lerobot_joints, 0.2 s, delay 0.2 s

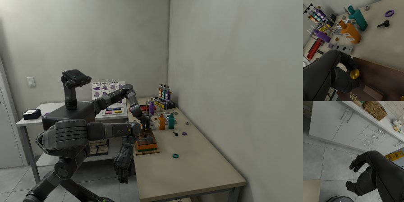R joints 128 34 -125 110 103 -105 164, 409 -252 137, 0 0 -100, -18 -98 0, 32, tips 15 24 124, 24 70 126, 7 70 125, -10 40 66, -21 39 59. L joints 115 53 -113 125 72 -105 137, 408 298 93, 0 0 -100, -35 -94 0, 21, tips 15 -28 124, 24 -65 125, 6 -64 125, -10 -42 58, -22 -41 52. Torso joints 265. Base. Camera 602 -853 719, -12 94 -32, 99 13 0
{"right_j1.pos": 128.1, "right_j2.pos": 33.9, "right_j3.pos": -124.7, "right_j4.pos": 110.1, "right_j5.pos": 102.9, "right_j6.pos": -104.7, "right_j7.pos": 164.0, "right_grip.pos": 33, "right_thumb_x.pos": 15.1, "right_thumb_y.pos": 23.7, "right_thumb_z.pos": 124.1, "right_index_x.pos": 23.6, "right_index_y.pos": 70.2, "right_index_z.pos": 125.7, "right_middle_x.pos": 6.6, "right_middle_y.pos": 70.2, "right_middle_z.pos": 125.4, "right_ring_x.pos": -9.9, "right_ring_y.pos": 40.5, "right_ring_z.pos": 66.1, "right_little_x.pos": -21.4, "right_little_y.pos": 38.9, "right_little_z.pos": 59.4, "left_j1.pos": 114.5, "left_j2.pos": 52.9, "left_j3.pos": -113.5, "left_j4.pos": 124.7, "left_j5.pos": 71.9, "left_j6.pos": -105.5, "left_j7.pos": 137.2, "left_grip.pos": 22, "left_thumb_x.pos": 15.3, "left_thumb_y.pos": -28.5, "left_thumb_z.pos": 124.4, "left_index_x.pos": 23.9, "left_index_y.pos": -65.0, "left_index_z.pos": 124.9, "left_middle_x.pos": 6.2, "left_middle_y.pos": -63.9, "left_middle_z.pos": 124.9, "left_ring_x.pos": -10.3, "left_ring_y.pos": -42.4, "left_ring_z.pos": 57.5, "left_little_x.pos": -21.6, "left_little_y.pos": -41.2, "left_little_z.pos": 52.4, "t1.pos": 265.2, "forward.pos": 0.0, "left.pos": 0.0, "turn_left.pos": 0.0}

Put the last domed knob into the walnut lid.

{"right_j1.pos": 128.1, "right_j2.pos": 33.9, "right_j3.pos": -124.7, "right_j4.pos": 110.1, "right_j5.pos": 102.9, "right_j6.pos": -104.7, "right_j7.pos": 164.0, "right_grip.pos": 33, "right_thumb_x.pos": 15.1, "right_thumb_y.pos": 22.8, "right_thumb_z.pos": 124.8, "right_index_x.pos": 23.6, "right_index_y.pos": 70.1, "right_index_z.pos": 125.6, "right_middle_x.pos": 6.6, "right_middle_y.pos": 69.8, "right_middle_z.pos": 124.7, "right_ring_x.pos": -9.9, "right_ring_y.pos": 40.5, "right_ring_z.pos": 66.2, "right_little_x.pos": -20.9, "right_little_y.pos": 38.9, "right_little_z.pos": 58.9, "left_j1.pos": 114.2, "left_j2.pos": 52.8, "left_j3.pos": -113.6, "left_j4.pos": 124.7, "left_j5.pos": 71.6, "left_j6.pos": -105.3, "left_j7.pos": 137.5, "left_grip.pos": 6, "left_thumb_x.pos": 15.3, "left_thumb_y.pos": -39.5, "left_thumb_z.pos": 121.4, "left_index_x.pos": 22.9, "left_index_y.pos": -61.0, "left_index_z.pos": 123.9, "left_middle_x.pos": 6.2, "left_middle_y.pos": -59.6, "left_middle_z.pos": 123.4, "left_ring_x.pos": -10.6, "left_ring_y.pos": -41.8, "left_ring_z.pos": 58.0, "left_little_x.pos": -21.6, "left_little_y.pos": -41.3, "left_little_z.pos": 51.4, "t1.pos": 265.2, "forward.pos": 0.0, "left.pos": 0.0, "turn_left.pos": 0.0}
